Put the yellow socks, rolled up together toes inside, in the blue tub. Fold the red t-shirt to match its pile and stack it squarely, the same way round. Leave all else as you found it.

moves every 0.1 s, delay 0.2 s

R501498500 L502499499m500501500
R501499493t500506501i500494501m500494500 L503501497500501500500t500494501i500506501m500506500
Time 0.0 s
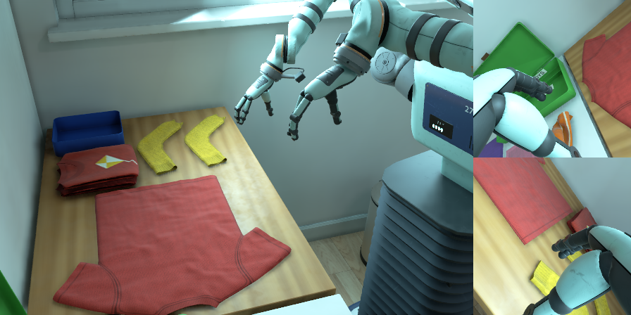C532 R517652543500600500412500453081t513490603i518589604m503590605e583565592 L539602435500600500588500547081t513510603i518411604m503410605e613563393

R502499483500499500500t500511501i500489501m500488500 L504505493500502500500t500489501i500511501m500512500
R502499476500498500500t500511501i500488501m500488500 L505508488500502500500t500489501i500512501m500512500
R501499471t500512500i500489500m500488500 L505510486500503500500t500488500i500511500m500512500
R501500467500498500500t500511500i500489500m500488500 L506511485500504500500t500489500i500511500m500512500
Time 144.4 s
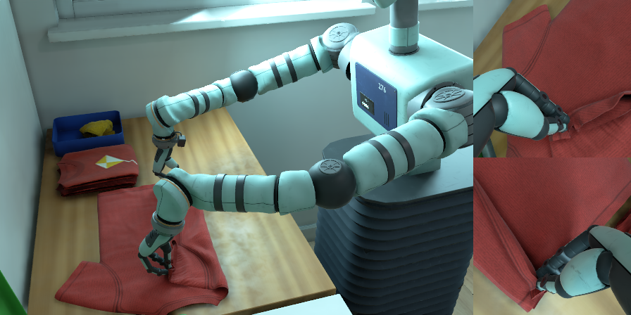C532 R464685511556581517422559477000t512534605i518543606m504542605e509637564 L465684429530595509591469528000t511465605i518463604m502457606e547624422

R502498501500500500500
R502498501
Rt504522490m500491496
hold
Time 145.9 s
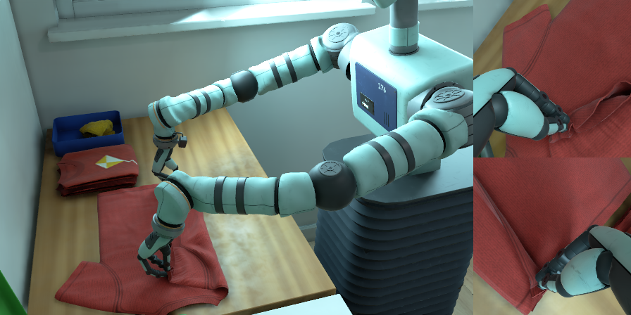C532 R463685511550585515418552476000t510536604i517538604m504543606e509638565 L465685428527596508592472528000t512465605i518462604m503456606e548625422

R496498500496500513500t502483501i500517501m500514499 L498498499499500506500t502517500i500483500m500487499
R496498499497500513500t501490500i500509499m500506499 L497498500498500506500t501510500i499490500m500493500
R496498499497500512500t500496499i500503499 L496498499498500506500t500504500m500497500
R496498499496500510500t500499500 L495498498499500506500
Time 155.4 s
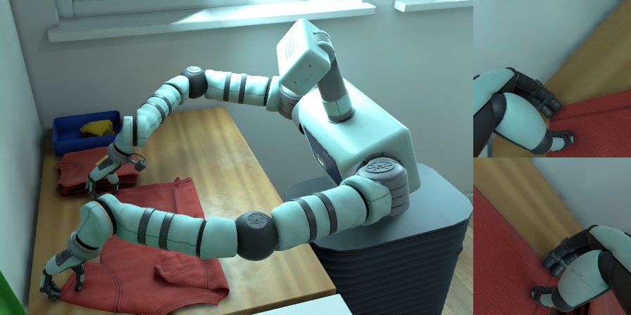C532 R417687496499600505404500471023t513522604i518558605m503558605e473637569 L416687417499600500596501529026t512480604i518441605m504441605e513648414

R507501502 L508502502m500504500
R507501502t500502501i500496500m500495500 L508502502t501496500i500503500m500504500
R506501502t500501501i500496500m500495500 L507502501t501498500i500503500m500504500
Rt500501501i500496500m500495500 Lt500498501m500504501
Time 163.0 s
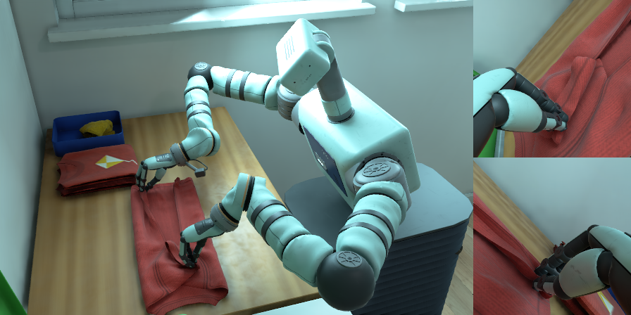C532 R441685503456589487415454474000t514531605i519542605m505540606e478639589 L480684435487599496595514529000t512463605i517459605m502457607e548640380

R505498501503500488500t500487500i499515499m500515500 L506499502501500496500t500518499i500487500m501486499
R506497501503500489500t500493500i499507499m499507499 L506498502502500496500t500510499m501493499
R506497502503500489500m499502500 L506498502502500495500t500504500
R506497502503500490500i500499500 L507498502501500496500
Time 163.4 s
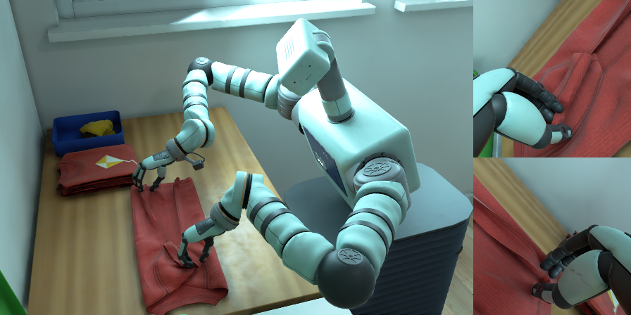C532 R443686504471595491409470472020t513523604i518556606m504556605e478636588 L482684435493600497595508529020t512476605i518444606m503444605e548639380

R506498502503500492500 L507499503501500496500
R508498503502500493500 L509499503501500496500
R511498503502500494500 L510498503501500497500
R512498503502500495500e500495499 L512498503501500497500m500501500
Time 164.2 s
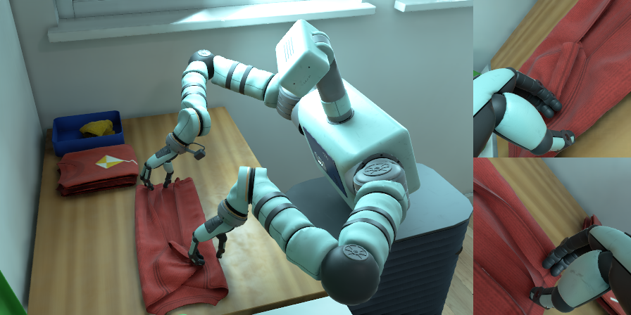C532 R451685506493600498405493471025t513520604i518557605m503558605e479631588 L489684437504600501596496529026t512481605i518442605m504441605e549636379

R501485501501500497500 L502485501501500498500
R500476500 L501478500501500498500
R501472500501500498500 L500474500501500498500
R501480500 L500481500
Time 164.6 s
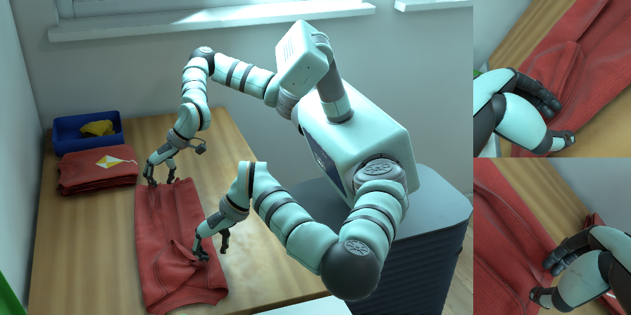C532 R453682507499600499404499471025t513520604i518557605m503558605e480628588 L491681438508600502595492529026t512481605i518442605m504442605e549634380

R501492500500500500500
hold
L501499501
hold
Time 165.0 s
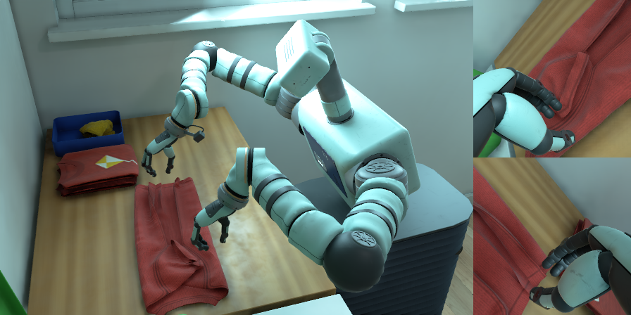C532 R453674506500600500404500471025t513520604i518557605m503558605e481624588 L491674438510599503595490529026t512481605i518442605m504442605e550630380

hold
hold
hold
hold
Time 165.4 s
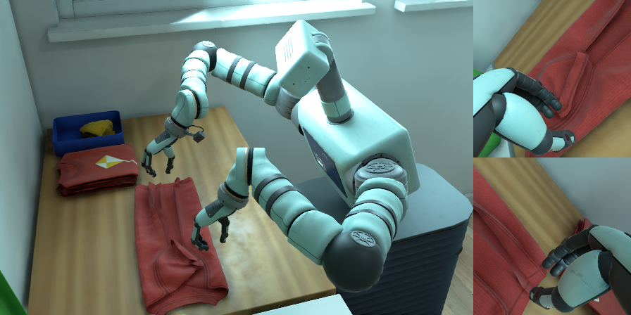C532 R453674506500600500404500471025t513520604i518557605m503558605e481624588 L491674438510599503595490529026t512481605i518442605m504442605e550630380

R504496503500494500500t500496500i500505500m500504500 L495496507499505500500t500503500i500496500m500496500
R507494505500487500500 L488492513499511501500
R508493505500485500500 L486491516500513501500
R508493505500485500500 L486492516500512501500
R509494504500485500500 L487493516500512501500
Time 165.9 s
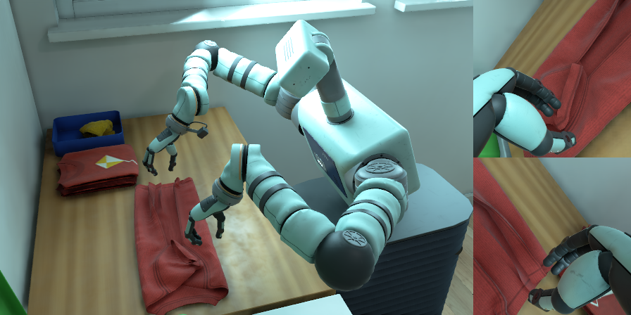C532 R455673508500600500410500457032t513517604i518562605m503562605e483625593 L486672443510600501598490516032t512483605i518438605m504438605e545631382

R508495504499486500500 L487493517500513501500
R508496504499486500500 L486494517501513501500
R508496503500486500500 L486495516501512501500
R507496503500486500500 L487495516500512502500
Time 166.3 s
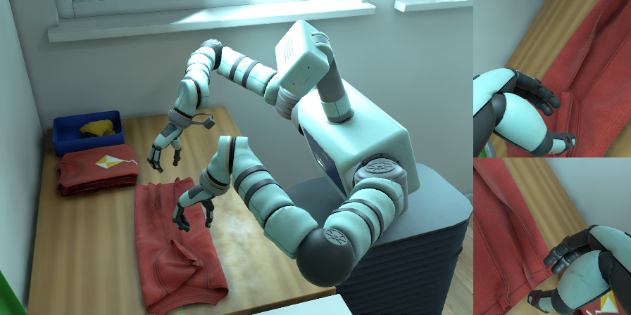C532 R458671510500600500422500438033t513517604i518562605m503562605e486626599 L480670450509600499600491497033t512483605i518438605m504438605e538634386

R507497503500486499500 L487496516500513502500
R508497503500486499500 L487497517501513501500
R507497502500487500500 L487497517501512501500
R506498502500487500500 L487497517500512501500
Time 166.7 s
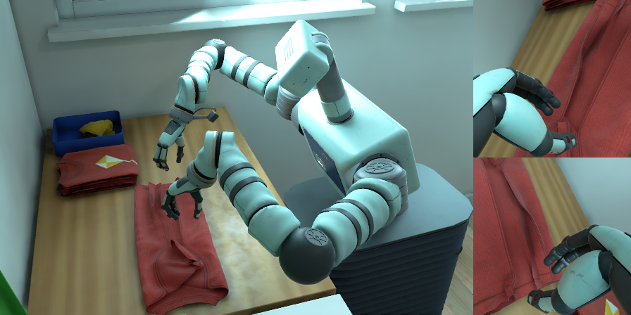C532 R461670511500600500435500424033t513517604i518562605m503562605e488627602 L474668456508600498598492480033t512483605i518438605m504438605e533636389

R506498502500487500500 L487498517500513501500
R506498502500487500500 L487498518501513501500
R506498501500487500500 L487498518501512501500
R506499501500487500500 L487498518500512502500
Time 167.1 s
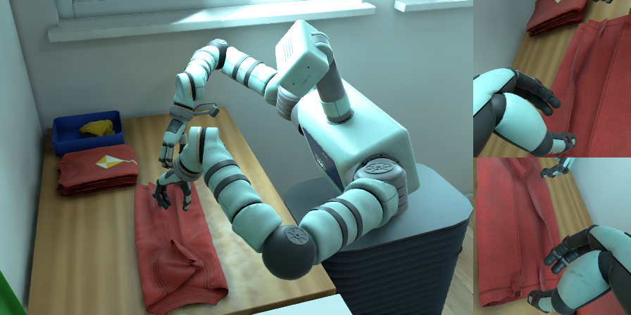C532 R463670512500600500454500411033t513517604i518562605m503562605e490628605 L467668465506600497591493459033t512483605i518438605m504438605e525640396

R505499501500487500500 L487499518501513502500
R505499501500488500500 L487499518501513501500
R505499501500488500500 L487500518501512501500
R505500500500488500500 L487501518501512501500
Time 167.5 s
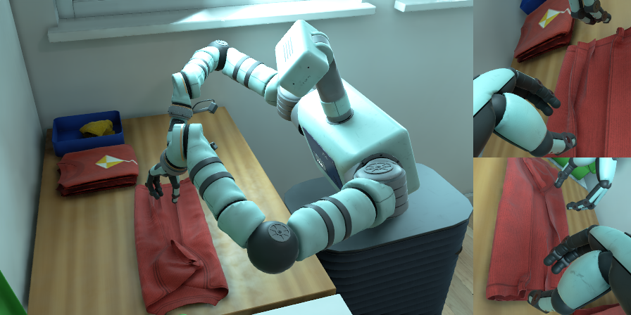C532 R465670512500600500470500405033t513517604i518562605m503562605e490629606 L461668472505600497583495444033t512483605i518438605m504438605e521643401

R505502500500488500500 L487502518500513501500
R505503500500488499500e497503498 L488503519500513501500
R504503499500489500500 L488504520501513501500
R504504499500489500500 L487506519501513501500
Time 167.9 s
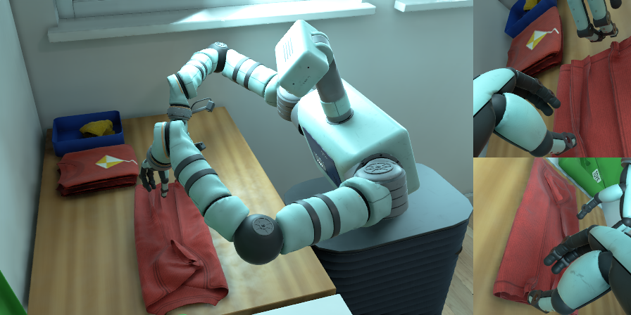C532 R467672513500600500490500400033t513517604i518562605m503562605e489631606 L454670481504600497569495427033t512483605i518438605m504438605e513647412

R505505499499489500500 L487507519501512501500
R504505498499489500500 L487507520501512501500
R504506498500489500500 L487507520501513501500
R504507498500489500500 L488509520501513501500
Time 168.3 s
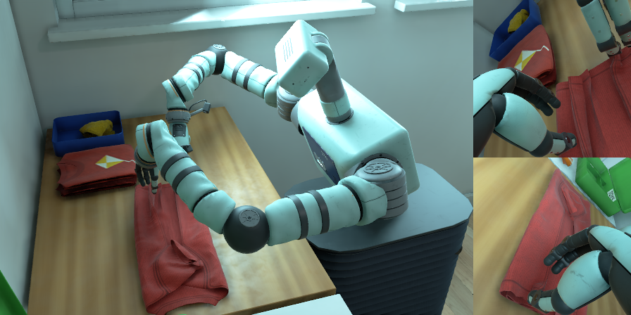C532 R468674512500600499505499400033t513517604i518562605m503562605e489633605 L448673489503600497555496417033t512483605i518438605m504438605e510649420

R504507498500489500500 L488510520501513501500
R504507498500489500500 L487510520500513501500
R503507498499491500500 L489509519500512501500
R502503498499495500500 L495505512500507501500
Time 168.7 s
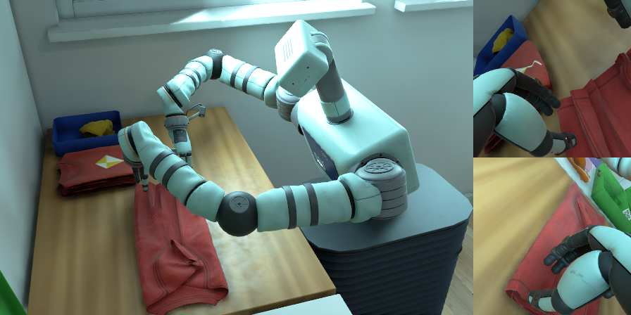C532 R469678512500600499522499403033t513517604i518562605m503562605e486636603 L442678498502600498537497407033t512483605i518438605m504438605e506651434

R502500499500498500500
hold
hold
hold
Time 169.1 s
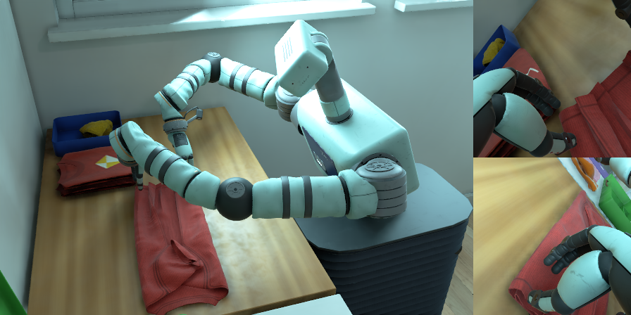C532 R470680511501600498529498404033t513517604i518562605m503562605e485638602 L439680502501600498529497404033t512483605i518438605m504438605e505650445

hold
hold
L502498498
hold
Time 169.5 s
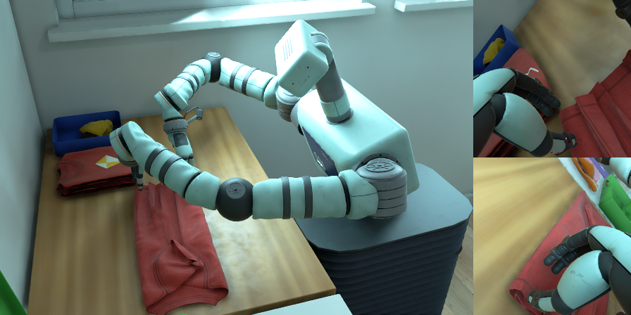C532 R470680511501600498529498404033t513517604i518562605m503562605e485638602 L439680502501600498529498404033t512483605i518438605m504438605e505650445

hold
hold
R501502499 L502501499
R502505498 L502505499501500501500
R502507498501500500500 L503507499
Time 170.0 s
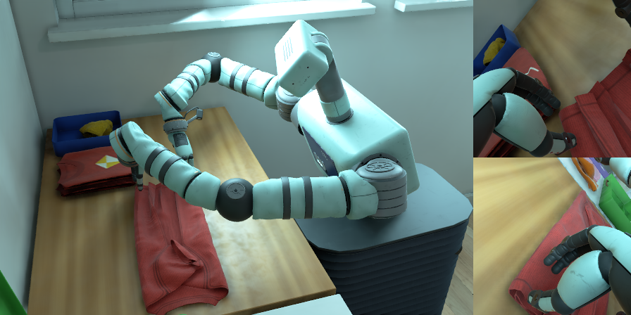C532 R470680511501600498529498404033t513517604i518562605m503562605e485638602 L439680502501600498529498404033t512483605i518438605m504438605e505650445

R502508498 L503508499
R502509498 L502509499
R502509499 L502508499
R502508499 L503507499
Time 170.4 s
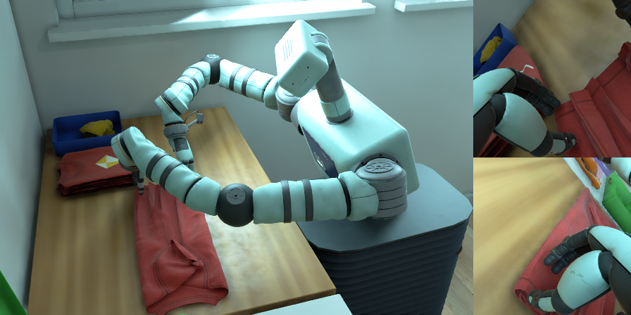C532 R470683511501600499529499404033t513517604i518562605m503562605e485640601 L439683502500600499529499404033t512483605i518438605m504438605e505653443

R502506498 L503505499
L502503499
hold
Lt501500500m499500501
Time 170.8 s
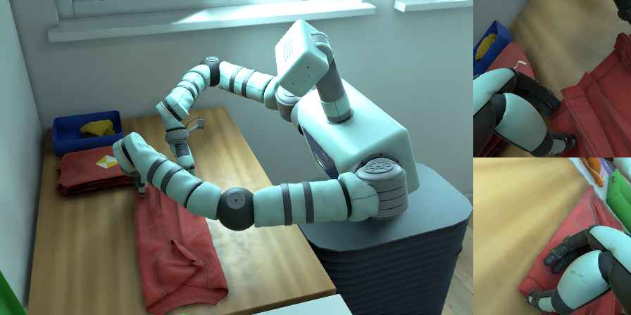C532 R470687510501600499529499404033t512516604i518562605m503561605e484641601 L439687502500600499529499404033t512483605i517438605m504438605e505655443

hold
Rt501503500i500498500m500498500 Lt501496500i501501501m500502501
R501501497t501505500i500496500m500496500 L502502497t501495500i500504500m500505500
R502501495m500496500 L502503494
R502501495t500505500i500496500m500496500 L502503493t500495500i500505500m500505500
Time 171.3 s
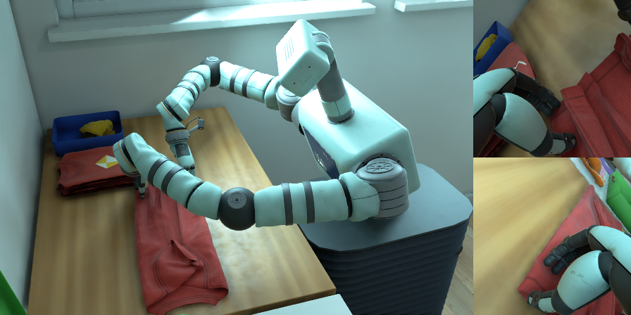C532 R470687510501600499529499404032t512516604i518561605m503561605e484642601 L440686502500600499529499404031t512483604i517438605m503439605e505655443

R502501495i500497500m500496500 L502503494t500496500m500505500
R501501496t500504501i500497501m500496501 L502503495t500496500i500504500m500505500
R501501497t500504500i500497501m500497501 L502503496t500497500i500505500m500505500
Rt500505500i500497501m500496501 Lt500497500m500505500
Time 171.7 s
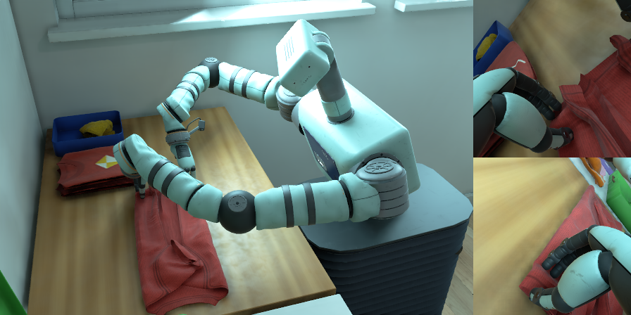C532 R471687508501600499529499404022t512520604i517555605m503555604e483642600 L440687500500600499529499404021t513477604i517442605m503445605e506656441

Rt500506500i500495500m500495500 Lt500496500i501504500m500505500
Rt501506500i500494500m500495500 Li501505500m500505500
Rt501506500i500494500m500495500 L501503498t500496500m500505500
Rt501507500i500494500m500495500 Lt500495500i500504500m500505500
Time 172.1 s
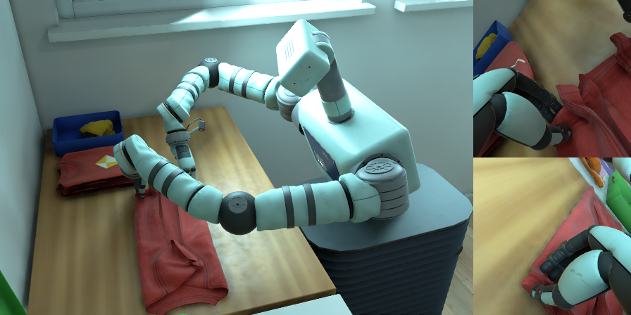C532 R471687508501600499529499404014t512524605i517551606m503550605e483642599 L440687500500600499529499404013t512474605i518446605m503450605e506656440

Rt500507499i500493499m500494499 Lt500494500i500505500m500505500
Rt500503499i500492498m500494499 Lt500494500i500505500m500506500
Ri500492498m500494499 Lt500498499i500506500m500506499
Ri500497499m500494499 Li500507500m500502499
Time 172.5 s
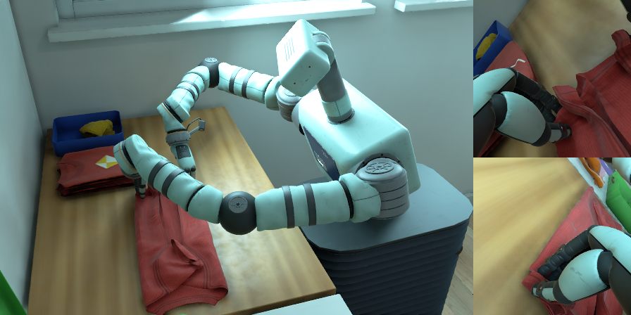C532 R471687508501600499529499404007t512526605i518546606m503545606e483642599 L440686500500600499529499404007t512472606i518450606m503454606e506656440

Rt501505499m501499499 Li500507500
Rt501513497i499494497m501497498 Lt501490498i499505498m500504498
Rt502520494i499488495m501495497 Lt502483495i499509495m501507497
Rt503525491i499485494m501493497 L501503498500500500500t503476491i499512493m501509496
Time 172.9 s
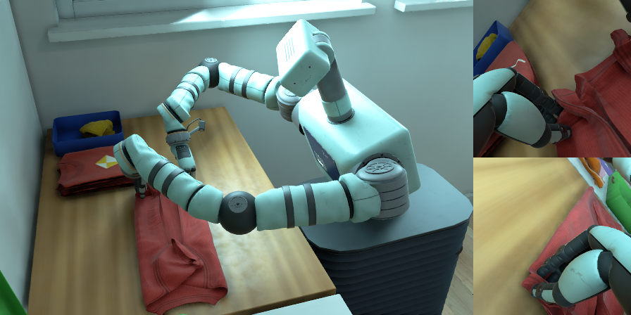C532 R471687508501600499529499404006t512525605i518544606m503544606e483642599 L440686500500600499529499404006t512473605i518454607m503455606e506656441

Rm500493496 Lt503474490i499513493m501509496
hold
Ri502486494m500493497 Li498512495
Rm501493497
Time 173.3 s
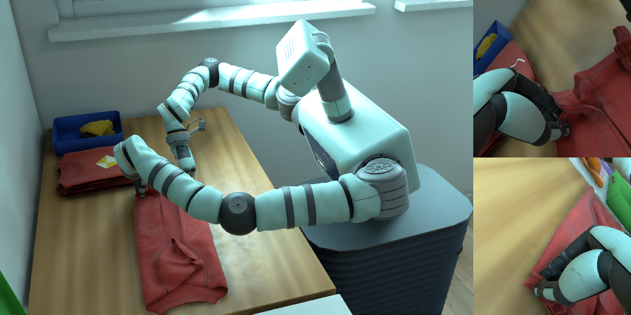C532 R471687508501600499529499404003t511527605i514542605m503543605e483642599 L440686500500600499529499404002t513471605i519456605m504456606e506656440

R500501499t504524491 L501502499
R501496496 L501497496
R503490493m501492496 L502491492
R504485490 L503486489m500510495
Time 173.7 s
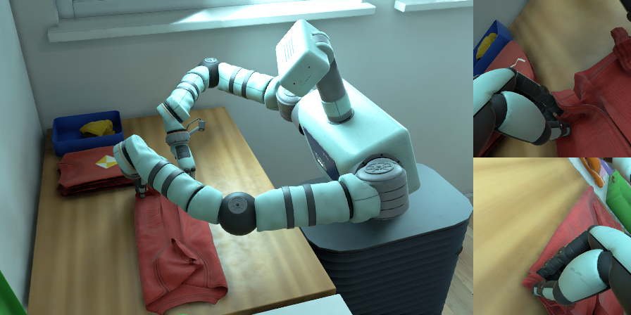C532 R471686508501600499529499404003t512527605i518542605m503543605e483642599 L440686499500600499529499404002t513471605i520456605m504456606e506656440

R505482489501500501500 L504483488
R505482488 L504482487
R505483487 L504482487
R505484487e494493486 L504483485501500500500
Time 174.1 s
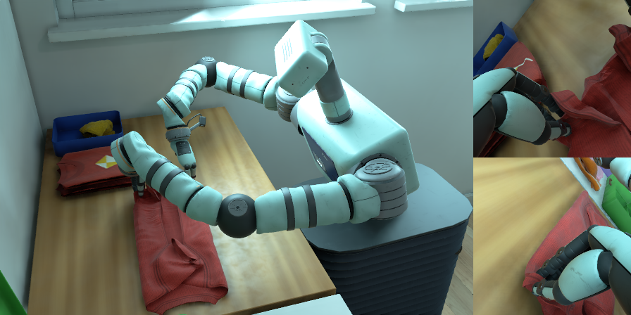C532 R472680503500600500529500404003t513527605i518542605m505543605e481639595 L441680494500600499529499404002t513471605i520456605m502457606e506653435

R505483486e494492485 L504483485
R506482484e494492484 L504483483
R506482483 L505483483
R506482482501500500500 L505482481501500500500
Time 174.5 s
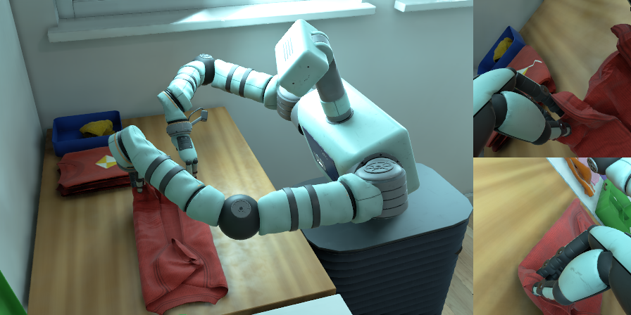C532 R474672497500600500529500404003t513527605i518542605m505543605e479634590 L442673488500600500529500404002t513471605i520456605m502457606e507650430

R506482481 L505482480502500500500
R506481479 L505481478
R507481478500500501500 L505480477502500500500
R508480477 L506480476502500501500
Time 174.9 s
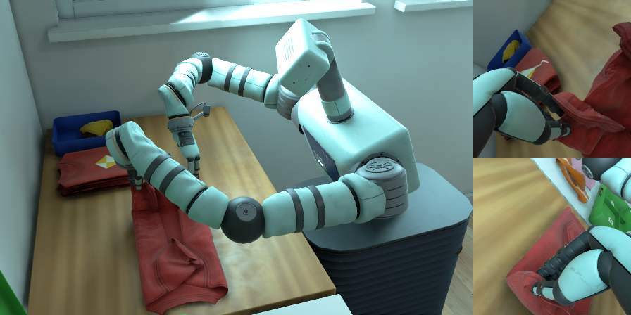C532 R476666490500600501529501404003t513527605i518542605m505543605e477631583 L443666480500600502529502404002t513471605i520456605m502457606e508648426

R508480475501500500500 L507480475502500501500
R508480474501500500500 L507480474502500500500
R508480473 L506479472502500500500
R508479473500500501500 L507478471503500501500
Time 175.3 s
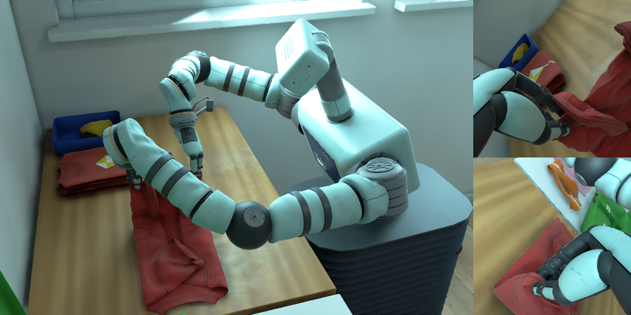C532 R479657479500600502529502404003t513527605i518542605m505543605e475626573 L445658470498600505529505404002t513471605i520456605m502457606e511645419

R508480474501500501500 L507480473
R505487484 L505487483501500500500
R502495495
hold
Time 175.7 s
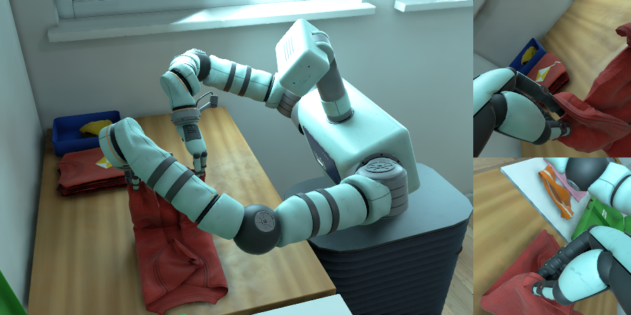C532 R482649468499600504529504404003t513527605i518542605m505543605e475620560 L448649458497600508529508405002t513471605i520456605m502457606e514641412

hold
hold
hold
hold
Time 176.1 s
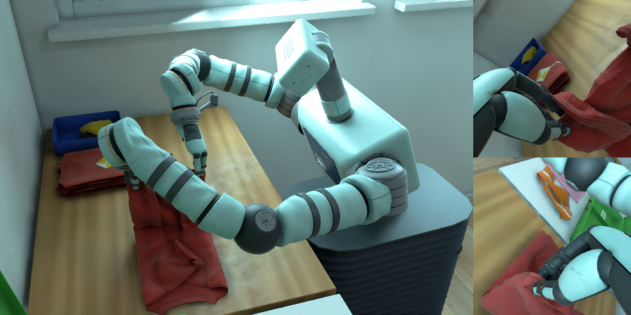C532 R482649467499600503529504404003t513527605i518542605m505543605e476620558 L448649457498600508529508405002t513471605i520456605m502457606e514641411

hold
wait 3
Re496512495
R502499499e495516493 L502499499
R504501488501500500500e497511482 L504500487502500501500
